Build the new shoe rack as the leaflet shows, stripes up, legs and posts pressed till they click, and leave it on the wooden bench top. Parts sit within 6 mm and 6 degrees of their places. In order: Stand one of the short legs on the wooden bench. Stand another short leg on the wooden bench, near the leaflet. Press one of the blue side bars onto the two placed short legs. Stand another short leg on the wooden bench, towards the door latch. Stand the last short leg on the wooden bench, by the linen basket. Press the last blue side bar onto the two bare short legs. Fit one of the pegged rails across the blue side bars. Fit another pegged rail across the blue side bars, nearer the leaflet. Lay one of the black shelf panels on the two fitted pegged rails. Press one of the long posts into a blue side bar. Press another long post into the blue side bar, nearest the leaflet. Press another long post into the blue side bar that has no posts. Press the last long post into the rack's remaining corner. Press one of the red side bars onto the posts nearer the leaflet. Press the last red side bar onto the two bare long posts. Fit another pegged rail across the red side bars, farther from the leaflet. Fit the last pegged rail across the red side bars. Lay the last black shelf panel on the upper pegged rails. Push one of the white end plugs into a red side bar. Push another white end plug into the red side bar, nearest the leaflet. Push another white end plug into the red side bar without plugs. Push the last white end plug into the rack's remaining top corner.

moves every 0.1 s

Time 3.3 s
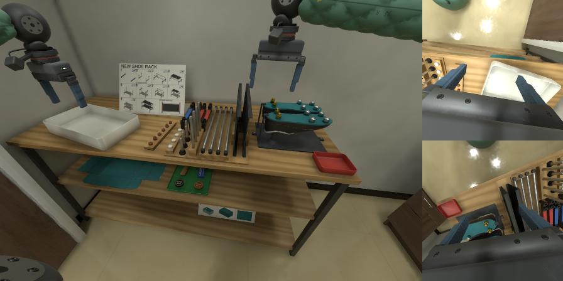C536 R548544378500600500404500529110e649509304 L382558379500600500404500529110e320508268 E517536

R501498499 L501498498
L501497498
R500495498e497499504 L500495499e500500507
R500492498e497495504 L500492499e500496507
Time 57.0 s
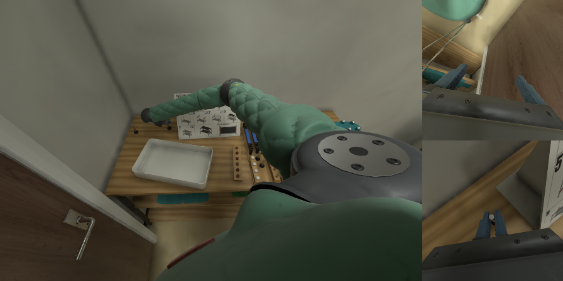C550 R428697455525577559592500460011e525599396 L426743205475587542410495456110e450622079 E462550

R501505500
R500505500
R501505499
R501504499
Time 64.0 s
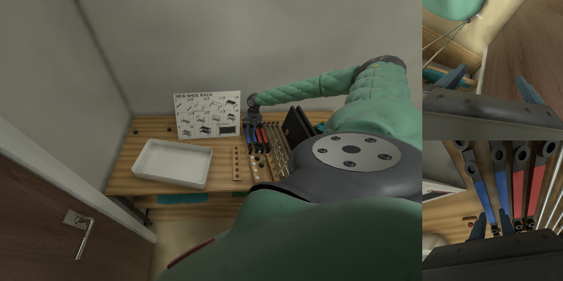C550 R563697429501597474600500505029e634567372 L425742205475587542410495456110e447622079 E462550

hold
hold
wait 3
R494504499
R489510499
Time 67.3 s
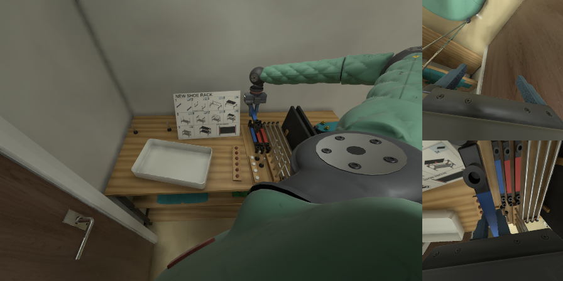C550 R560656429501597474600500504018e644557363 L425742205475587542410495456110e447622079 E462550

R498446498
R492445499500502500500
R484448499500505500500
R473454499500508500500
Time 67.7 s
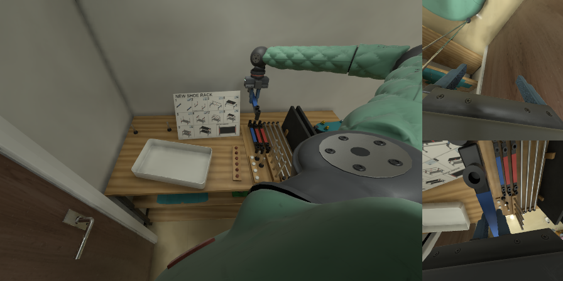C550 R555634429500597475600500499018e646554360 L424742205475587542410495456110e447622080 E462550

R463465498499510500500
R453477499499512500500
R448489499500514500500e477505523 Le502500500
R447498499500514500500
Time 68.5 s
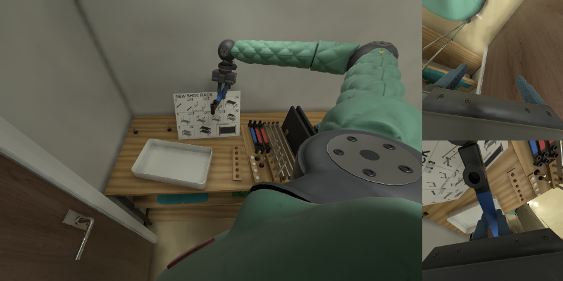C550 R511629429490597476591500459018e626560379 L425743205475587542410495456110e448622079 E462550

R447506499500515501500e468506522
R447506499500515501500
R447506499501514500500
R446507498501514500500
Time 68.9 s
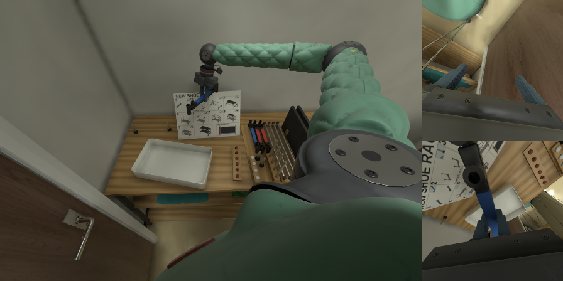C550 R487633429485597479579500439018e612563388 L425742205475587542410495456110e448622079 E462550

R446507499500515501500
R448507500500515501500
R447506499500514500500e458508517
R447506499501514500500e456506516
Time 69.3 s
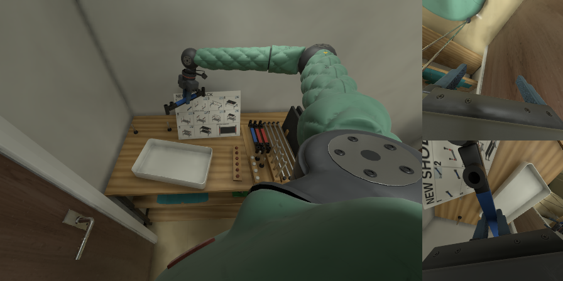C550 R464637429480596483564499423018e595567395 L425742205475587542410495456110e449622079 E462550

R446506499501515500500e456508514
R447506499500515500500e456510512
R447506499500515501500e454509511
R447506499501514500500e454508509
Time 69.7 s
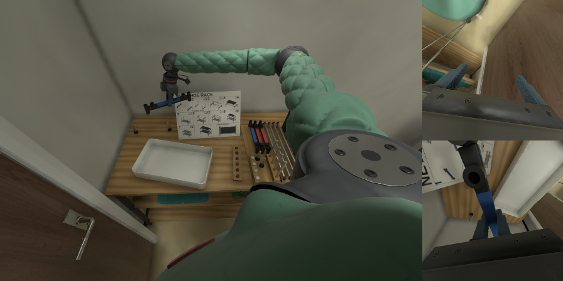C550 R441641430477596488545499411018e576571401 L426743205475587542410495456110e449622079 E462550

R448507500501514500500e451507508
R446507499501515500500
R447506499501515501500
R451506499500514501500
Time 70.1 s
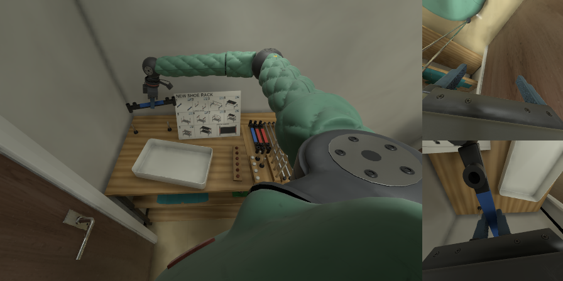C550 R417644430474596493524500403018e556574404 L426742205475587542410495456110e450622079 E462550

R456505499500512500500
R467503500501509500500
R478501499501507500500e474501499
R491500499e488499499
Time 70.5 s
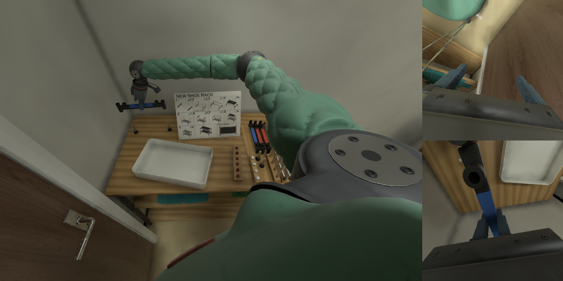C550 R405647430474597497511500401018e542576403 L426743204475587542410495456110e450622079 E462550

R498498499
hold
hold
hold
hold
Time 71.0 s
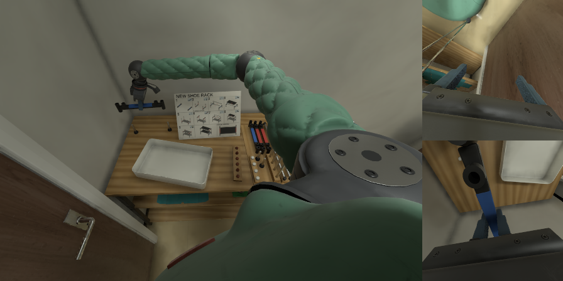C550 R404647430474597497511500401018e540576404 L426743204475587542410495456110e450622079 E462550

R502499499
hold
hold
hold
hold
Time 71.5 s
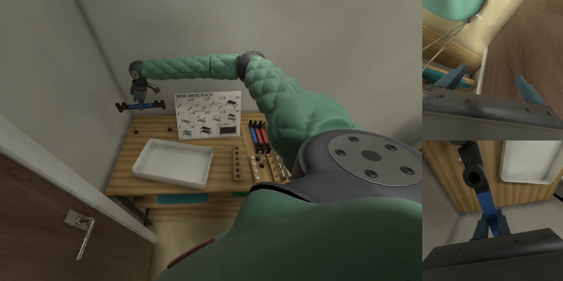C550 R404647430474597497511500401018e541576404 L426743204475587542410495456110e450622079 E462550

hold
hold
R499506504500500501500
R498516509
R496528514
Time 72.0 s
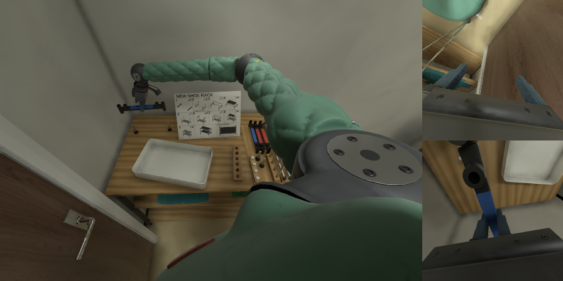C550 R404652433474596497511500401018e539578403 L426743205475587542410495456110e450622079 E462550

R493535519500500501500
R492542521e476521493
R492543523e473520492
R492542522501501501500e472523490
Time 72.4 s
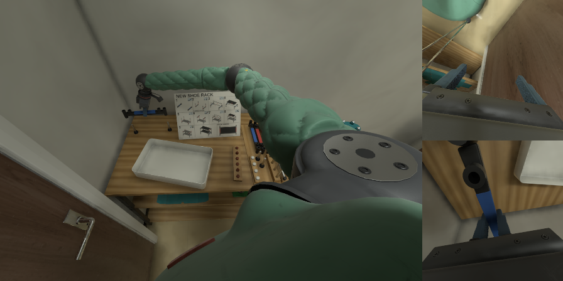C550 R400671443473596496511499401018e531586400 L426743204475587542410495456110e450622079 E462550

R493542521501501502500e471525489
R495536516e474522489
R497528510e477517491
R499521505
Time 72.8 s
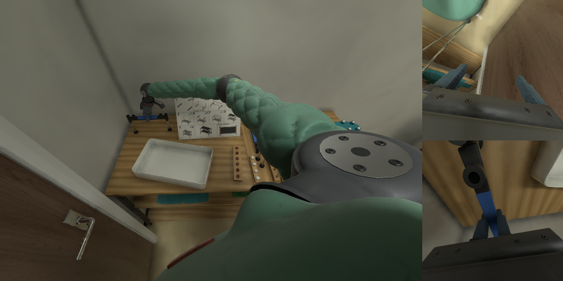C550 R398687449472596497511500401018e522595396 L426743204475587542410495456110e450622079 E462550

R500514502
R501507499
hold
hold
hold
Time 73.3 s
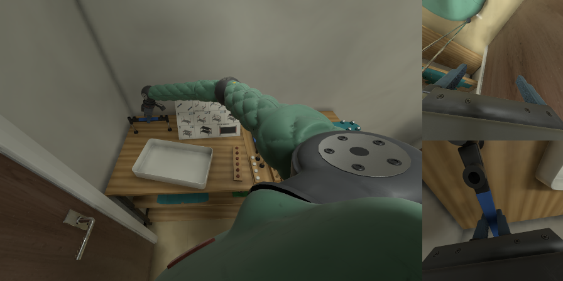C550 R398690449471596497511500401018e520597395 L426743204475587542410495456110e450622079 E462550

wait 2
R501500499
R501502499
R501502499
R501501500
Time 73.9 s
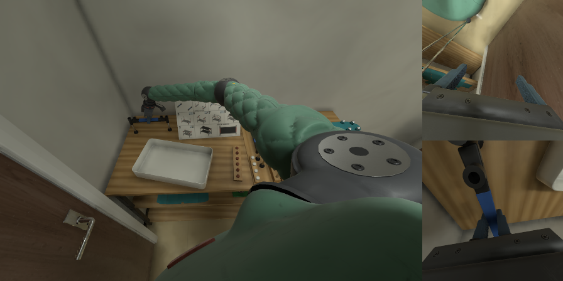C550 R397691449471596497511500401018e520598395 L426743204475587542410495456110e450622079 E462550

R501501500
hold
R502500499
R502502500
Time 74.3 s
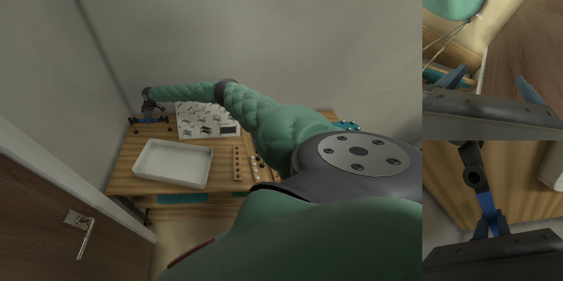C550 R398692449471596497511500401018e519598395 L426743204475587542410495456110e450622079 E462550

R501503500
R500503499500500499500
R500504499500500498500
R501504499
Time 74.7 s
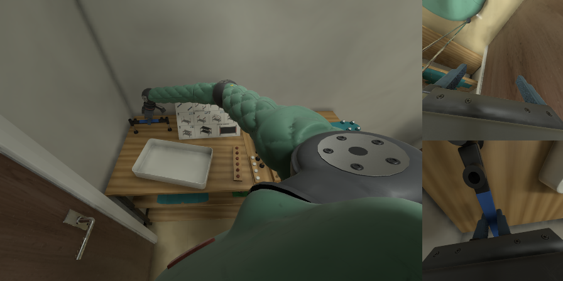C550 R397694449473596497511500401018e517600394 L426743204475587542410495456110e450622079 E462550

R501503499500500499500
R501503499
R501502499
hold
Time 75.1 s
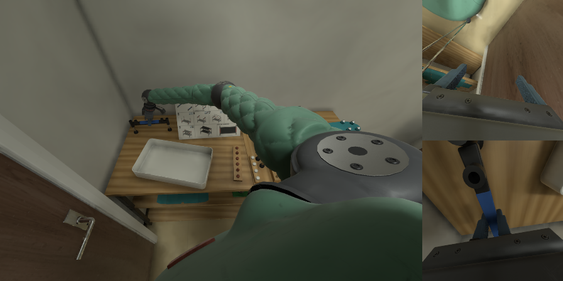C550 R397696449474597497511500401018e516600393 L426743204475587542410495456110e450622079 E462550

hold
hold
hold
R501499499500500500512
hold
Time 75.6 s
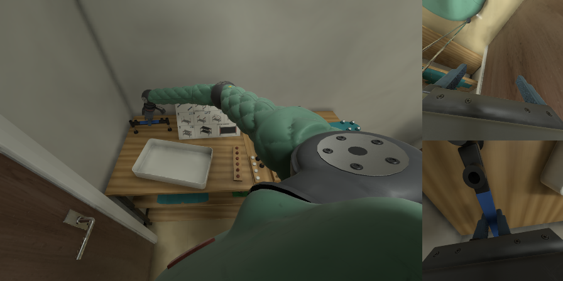C550 R397696449474597497511500401018e516600393 L426743204475587542410495456110e450622079 E462550

hold
hold
hold
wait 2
R501487500
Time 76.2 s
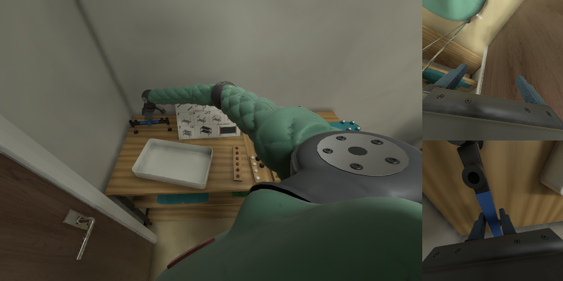C550 R397696449474597497511500401030e516601393 L426743204475587542410495456110e450622079 E462550

R501476500
R500466499e503485506
R498463498500500500493e500481507
R489472498500500499500
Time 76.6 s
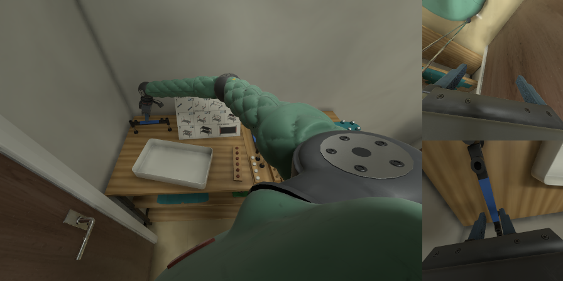C550 R396682449474597497511500401024e519594396 L426743204475587542410495456110e450622079 E462550

R476484497500500498481
R462494495500500496500
R453497494501500495489
R453499493501500496500
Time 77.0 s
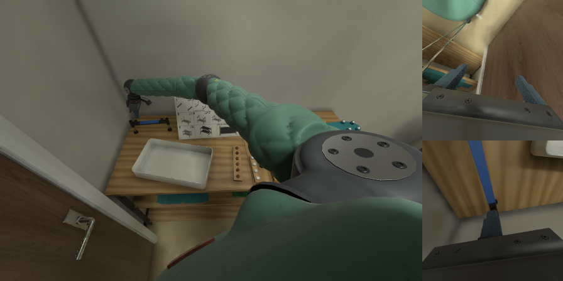C550 R379680447480598497511499401000e501592391 L426743204475587542410495456110e450622079 E462550

R459500494501500497500
R477506496501500498500
R491512497501500499500
R500515500
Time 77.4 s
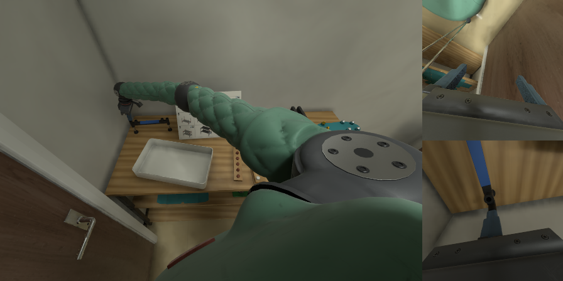C550 R370685446483598498511500401000e483594382 L427743205475587542410495456110e452622079 E462550

R501514500
R501512499
R502515498
hold
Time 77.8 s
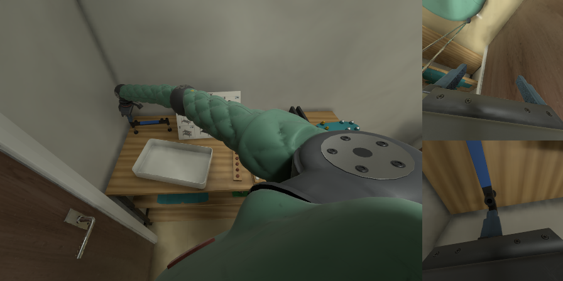C550 R368687448482598498511500401000e477596380 L426743205475587542410495456110e450622081 E462550

R501516498
hold
hold
R501505498
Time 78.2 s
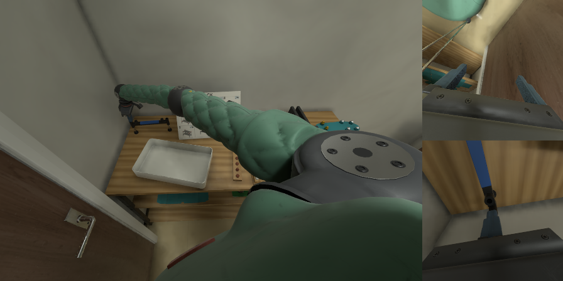C550 R368687448483599498511500401000e475596379 L426743206475587542410495456110e449623081 E462550

R502495498e508495507
R506484499500501500500
R513474499500503500500
R528478500500506499500
